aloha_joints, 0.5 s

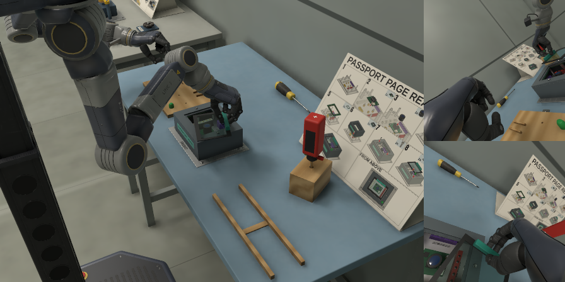R joints 25 10 -58 101 -20 -82 50, 451 -90 122, 0 0 -100, 96 -28 0, 6, tips 15 34 124, 24 56 125, 6 55 125, -10 42 56, -22 42 51. L joints 107 49 -109 77 -38 57 71, 422 312 152, 47 -47 -74, -53 52 -67, 7, tips 18 -31 106, 18 -63 108, 6 -43 74, -10 -41 66, -21 -39 60. Torso joints 754. Base. Camera -27 -1079 845, 32 74 -59, 90 -43 -6
[1.860, 0.855, -1.898, 1.352, -0.670, 1.000, 1.231, 0.07, 0.018, -0.031, 0.106, 0.018, -0.063, 0.108, 0.006, -0.043, 0.074, -0.010, -0.041, 0.066, -0.021, -0.039, 0.060, 0.430, 0.166, -1.018, 1.768, -0.352, -1.433, 0.866, 0.07, 0.015, 0.034, 0.124, 0.024, 0.056, 0.125, 0.006, 0.055, 0.125, -0.010, 0.042, 0.056, -0.022, 0.042, 0.051, 0.754, 0.000, 0.000, 0.000]

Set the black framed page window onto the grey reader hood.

[1.864, 0.856, -1.900, 1.356, -0.670, 0.999, 1.232, 0.07, 0.018, -0.032, 0.106, 0.018, -0.063, 0.108, 0.006, -0.044, 0.074, -0.010, -0.041, 0.065, -0.021, -0.039, 0.060, 0.187, 0.375, -1.040, 1.579, -0.174, -1.349, 0.906, 0.00, 0.018, 0.058, 0.115, 0.022, 0.046, 0.121, 0.005, 0.044, 0.120, -0.010, 0.043, 0.056, -0.021, 0.041, 0.052, 0.754, 0.000, 0.000, 0.000]
